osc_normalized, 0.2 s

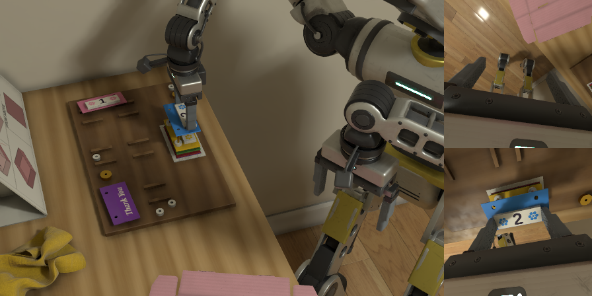R 250 -449 96, 1 0 -100, -53 -85 -1, 79. L 401 49 268, 0 0 -100, 0 -100 0, 110. Base. Camera 1176 400 1159, -57 -46 -68, -63 77 1

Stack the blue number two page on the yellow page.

[0.003, -0.005, -0.016, 0.000, 0.000, 0.000, -0.36, 0.000, 0.000, 0.000, 0.000, 0.000, 0.000, -1.00, 0.000, 0.000, 0.000]
